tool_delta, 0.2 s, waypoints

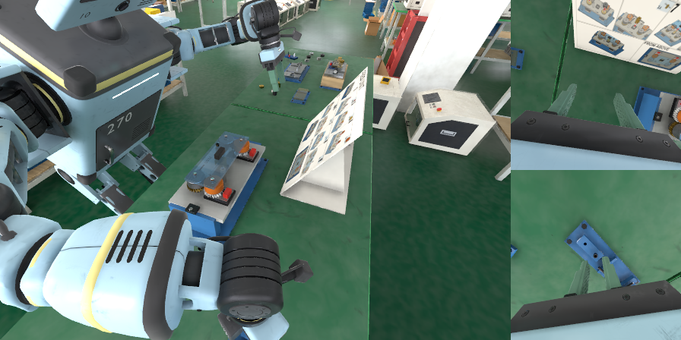R 0 469 102, 0 100 0, 63 0 -77, 25. L 92 337 796, 29 95 -11, -35 0 -94, 68. Base. Camera 533, 2 69 72, 100 -2 0

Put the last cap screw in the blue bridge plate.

R500500501500500500500 L500500500 B500500500
